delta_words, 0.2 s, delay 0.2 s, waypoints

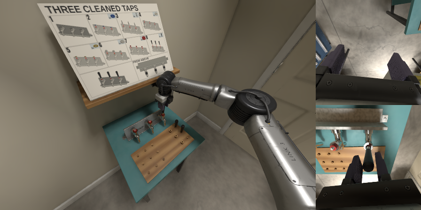R 32 434 446, -4 100 6, 67 -1 74, 30. L -398 249 -10, 0 100 0, 95 0 32, 94. Base. Head -19 44. Camera 1424, 0 69 72, 100 0 0

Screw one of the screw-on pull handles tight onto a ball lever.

R right 1 near 1 close 28 L right 0 B500500500
